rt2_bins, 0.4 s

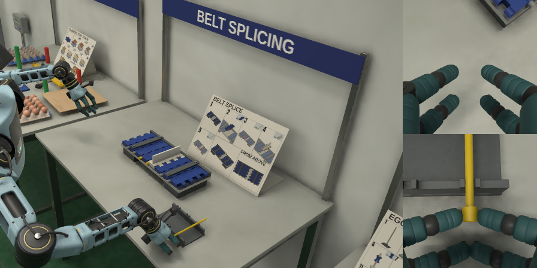R 571 -305 11, 45 20 -87, 40 -92 0, 11, tips 19 -13 109, 19 14 109, -19 7 109, -19 -7 109. L 371 429 169, 49 -13 -86, -25 -97 0, 22, tips 18 19 131, 19 -19 131, -19 -20 131, -19 19 131. Base. Camera 333 -1264 1003, 28 82 -49, 96 -29 6

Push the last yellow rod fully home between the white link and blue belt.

0 127 127 134 128 128 128 254 128 132 125 128 121 124 128 121 124 128 135 124 128 128 128 128 128 128 204 128 128 128 128 128 128 128 128 128 128 128 128 128 128 128
